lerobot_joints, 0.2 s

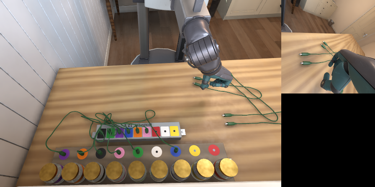R joints -9 85 149 33 -92 -115, 628 190 66, 15 1 -99, -51 86 -7, 7, tips 17 29 104, 18 66 105, 6 36 87, -9 31 78, -18 32 71. Torso joints 609. Base. Camera 1026 -17 582, -55 -11 -83, -12 99 -5
{"j1.pos": -9.2, "j2.pos": 85.0, "j3.pos": 148.7, "j4.pos": 33.0, "j5.pos": -91.6, "j6.pos": -115.1, "grip.pos": 8, "thumb_x.pos": 17.3, "thumb_y.pos": 29.1, "thumb_z.pos": 104.4, "index_x.pos": 17.7, "index_y.pos": 66.2, "index_z.pos": 105.3, "middle_x.pos": 6.3, "middle_y.pos": 36.0, "middle_z.pos": 86.7, "ring_x.pos": -8.6, "ring_y.pos": 31.4, "ring_z.pos": 78.0, "little_x.pos": -18.4, "little_y.pos": 32.0, "little_z.pos": 70.5, "t1.pos": 608.7, "forward.pos": 0.0, "left.pos": 0.0, "turn_left.pos": 0.0}

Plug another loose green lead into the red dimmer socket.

{"j1.pos": -14.2, "j2.pos": 83.8, "j3.pos": 154.9, "j4.pos": 33.0, "j5.pos": -95.5, "j6.pos": -111.4, "grip.pos": 8, "thumb_x.pos": 17.1, "thumb_y.pos": 28.2, "thumb_z.pos": 104.5, "index_x.pos": 17.1, "index_y.pos": 66.6, "index_z.pos": 105.0, "middle_x.pos": 6.2, "middle_y.pos": 36.2, "middle_z.pos": 87.0, "ring_x.pos": -9.1, "ring_y.pos": 31.3, "ring_z.pos": 77.0, "little_x.pos": -17.9, "little_y.pos": 32.5, "little_z.pos": 70.8, "t1.pos": 608.7, "forward.pos": 0.0, "left.pos": -0.2, "turn_left.pos": 0.0}
